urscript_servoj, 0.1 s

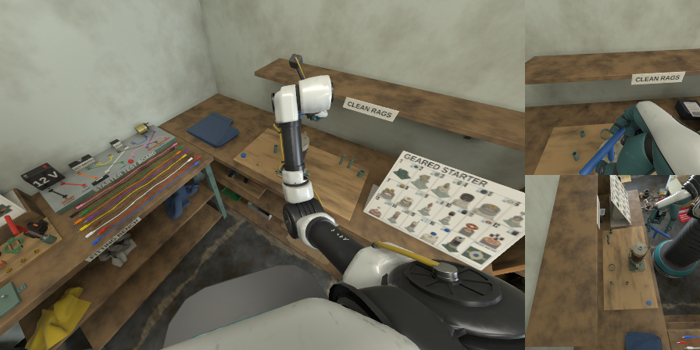R joints 40 1 107 -24 -100 69, 573 -301 389, 57 19 -80, 33 -94 1, 27, tips 16 17 124, 15 76 125, 6 44 74, -10 40 66, -21 39 59. Torso joints 426. Base. Head -15 50. Camera 67 -24 724, 62 -17 -77, -27 -96 0
servoj([0.7012, 0.0164, 1.8683, -0.4172, -1.7442, 1.1991])
rq_move(182)
set_thumb([0.016, 0.017, 0.124])
set_index([0.015, 0.076, 0.125])
set_middle([0.006, 0.044, 0.074])
set_ring([-0.010, 0.040, 0.066])
set_little([-0.021, 0.039, 0.059])
set_torso([0.426])
set_base([0.000, 0.000, 0.0000])
set_head([-0.2699, 0.8700])

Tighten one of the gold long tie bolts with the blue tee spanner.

servoj([0.7023, 0.0119, 1.8625, -0.4289, -1.7426, 1.2062])
rq_move(188)
set_thumb([0.019, 0.019, 0.124])
set_index([0.015, 0.075, 0.125])
set_middle([0.006, 0.044, 0.075])
set_base([0.000, 0.000, -0.0002])
set_head([-0.2711, 0.8701])
